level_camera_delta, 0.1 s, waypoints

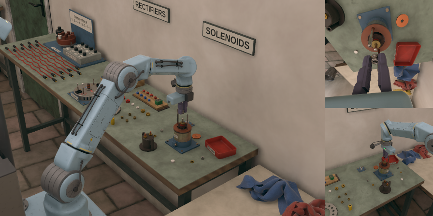R 80 911 1642, 0 100 0, 79 0 61, 13. Camera 1080, 0 48 88, 100 1 0

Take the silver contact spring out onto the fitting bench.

R494471516500499500496
